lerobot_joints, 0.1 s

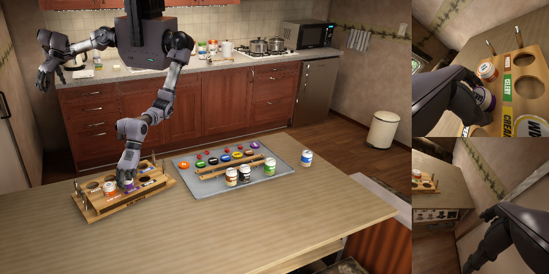R joints 20 67 133 -118 92 -141, 394 -304 1190, 0 0 -100, 100 0 0, 96, tips 15 -12 123, 26 105 124, 5 106 125, -16 106 122, -40 102 103. L joints 24 -8 79 -11 -66 7, 618 222 917, 0 0 -100, -100 -9 0, 60, tips 15 -9 124, 24 -84 126, 5 -84 125, -11 -40 66, -27 -38 59. Torso joints 788. Base. Camera 1441 883 1673, -82 -31 -48, -36 93 1
{"right_j1.pos": 20.0, "right_j2.pos": 67.4, "right_j3.pos": 132.9, "right_j4.pos": -117.9, "right_j5.pos": 92.0, "right_j6.pos": -141.1, "right_grip.pos": 100, "right_thumb_x.pos": 15.0, "right_thumb_y.pos": -12.0, "right_thumb_z.pos": 123.1, "right_index_x.pos": 25.9, "right_index_y.pos": 105.4, "right_index_z.pos": 124.4, "right_middle_x.pos": 5.0, "right_middle_y.pos": 106.3, "right_middle_z.pos": 125.3, "right_ring_x.pos": -16.1, "right_ring_y.pos": 106.2, "right_ring_z.pos": 121.7, "right_little_x.pos": -39.7, "right_little_y.pos": 102.0, "right_little_z.pos": 103.2, "left_j1.pos": 23.7, "left_j2.pos": -7.6, "left_j3.pos": 78.6, "left_j4.pos": -11.4, "left_j5.pos": -65.7, "left_j6.pos": 6.9, "left_grip.pos": 62, "left_thumb_x.pos": 15.1, "left_thumb_y.pos": -9.3, "left_thumb_z.pos": 124.4, "left_index_x.pos": 23.9, "left_index_y.pos": -84.2, "left_index_z.pos": 125.5, "left_middle_x.pos": 5.0, "left_middle_y.pos": -84.1, "left_middle_z.pos": 125.3, "left_ring_x.pos": -11.3, "left_ring_y.pos": -39.9, "left_ring_z.pos": 65.6, "left_little_x.pos": -27.1, "left_little_y.pos": -37.9, "left_little_z.pos": 59.2, "t1.pos": 788.3, "forward.pos": 0.0, "left.pos": 0.0, "turn_left.pos": 0.0}

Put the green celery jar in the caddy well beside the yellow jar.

{"right_j1.pos": 20.0, "right_j2.pos": 67.4, "right_j3.pos": 132.9, "right_j4.pos": -117.9, "right_j5.pos": 92.0, "right_j6.pos": -141.1, "right_grip.pos": 100, "right_thumb_x.pos": 15.0, "right_thumb_y.pos": -12.0, "right_thumb_z.pos": 123.1, "right_index_x.pos": 25.9, "right_index_y.pos": 105.4, "right_index_z.pos": 124.4, "right_middle_x.pos": 5.0, "right_middle_y.pos": 106.3, "right_middle_z.pos": 125.3, "right_ring_x.pos": -16.1, "right_ring_y.pos": 106.2, "right_ring_z.pos": 121.8, "right_little_x.pos": -39.7, "right_little_y.pos": 102.0, "right_little_z.pos": 103.2, "left_j1.pos": 23.7, "left_j2.pos": -7.6, "left_j3.pos": 79.0, "left_j4.pos": -11.4, "left_j5.pos": -66.2, "left_j6.pos": 6.9, "left_grip.pos": 63, "left_thumb_x.pos": 15.2, "left_thumb_y.pos": -9.4, "left_thumb_z.pos": 124.4, "left_index_x.pos": 24.0, "left_index_y.pos": -84.2, "left_index_z.pos": 125.5, "left_middle_x.pos": 5.0, "left_middle_y.pos": -84.1, "left_middle_z.pos": 125.3, "left_ring_x.pos": -11.5, "left_ring_y.pos": -39.8, "left_ring_z.pos": 65.7, "left_little_x.pos": -27.2, "left_little_y.pos": -37.9, "left_little_z.pos": 59.4, "t1.pos": 788.4, "forward.pos": -0.1, "left.pos": 0.1, "turn_left.pos": 0.0}
